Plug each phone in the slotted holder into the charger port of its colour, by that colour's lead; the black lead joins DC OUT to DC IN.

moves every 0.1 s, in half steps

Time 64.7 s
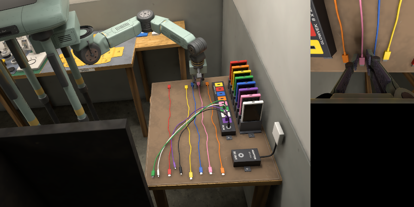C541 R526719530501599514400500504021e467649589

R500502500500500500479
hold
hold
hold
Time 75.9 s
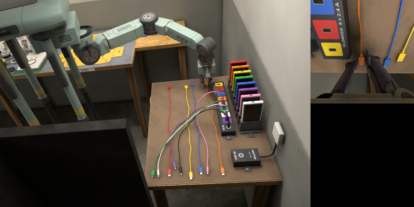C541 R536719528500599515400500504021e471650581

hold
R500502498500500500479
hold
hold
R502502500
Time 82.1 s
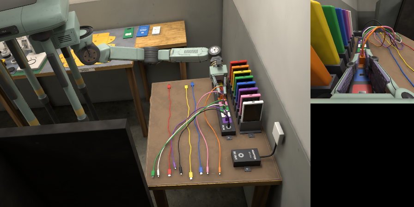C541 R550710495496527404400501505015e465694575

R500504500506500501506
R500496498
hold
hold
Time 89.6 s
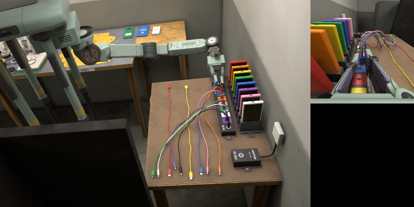C541 R549702505495525403400500505015e463690582

R513524487488500499500
R505520493
hold
hold
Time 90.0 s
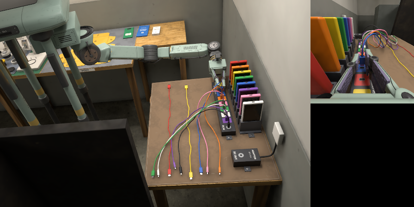C541 R551705504495522403400500505015e464693578

R500500500
hold
hold
hold
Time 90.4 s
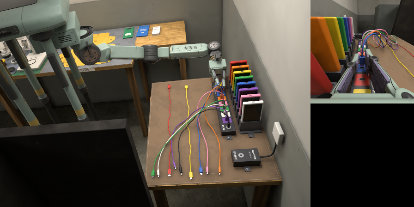C541 R551706504495522403400500505015e464692578

hold
hold
R500502500
R500506500
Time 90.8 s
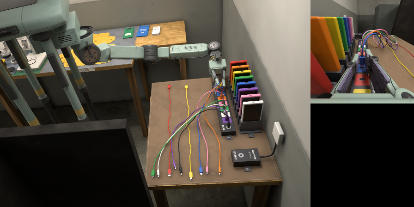C541 R551706504495523403400500505015e464692578

R500508502
R500508502
R500508500
R500510498
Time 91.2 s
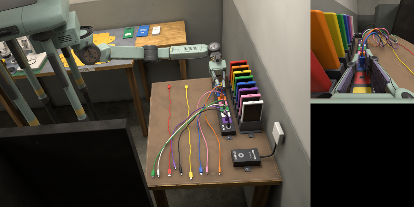C541 R551707504495522403400500505015e464693578

R500510500502498500500
R500510502508498499500
R500510504510500499500
R500514502512500501500
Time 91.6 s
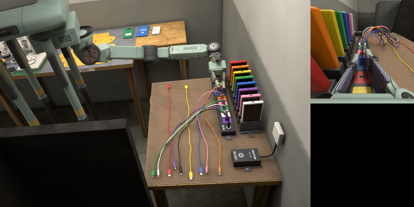C541 R551708504496526403400501505015e464693578

R500518502
R502522502
R502524502
R502522500
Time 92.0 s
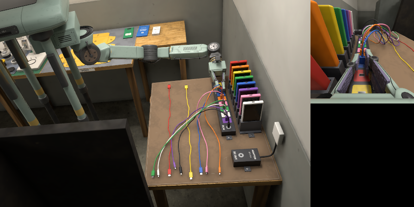C541 R551709504496527404400500504015e464693578

R502522500
hold
hold
R500512500506500499510
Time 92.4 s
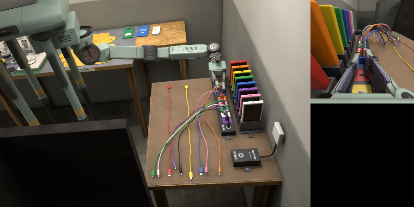C541 R551710505496527404400500504015e464693578

R500504500506500499506
R502494498
hold
hold
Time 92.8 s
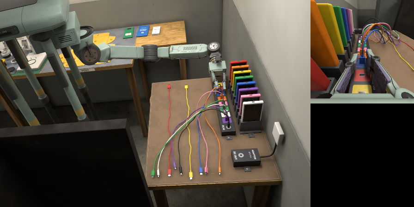C541 R551710504496529404400500504021e464692578

hold
hold
hold
hold
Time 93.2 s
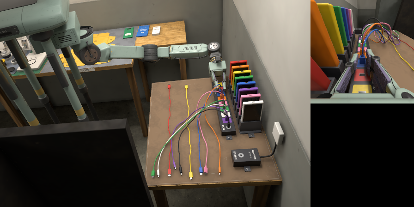C541 R551710504496529404400500504021e464692579

R499492524504500500500
R493482549510500501500
R482474560520500500500
R467476554530502499500
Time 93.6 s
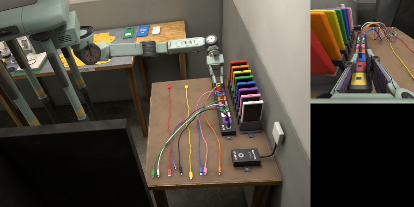C541 R548706514496539408400500504021e462689584

R458480543536500498500
R449484531538500498500
R446490522536502498500
R444492518536502498500
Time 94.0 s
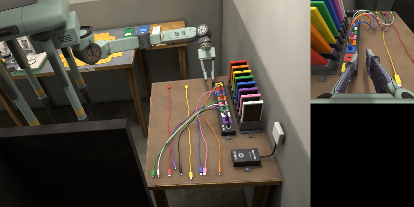C541 R537703520497562422400501504021e456682597

R444492518536500500500
R446492518536500500500
R444494520536502500500
R444496518536502498500
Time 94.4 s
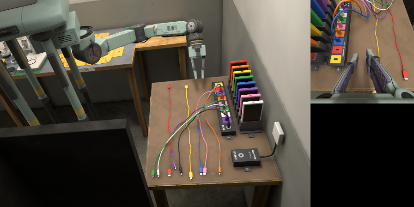C541 R526702524498580441400500504021e452672605

R444498520536500498500
R440500520538500498500
R438504521538500500500
R440504520536502500500
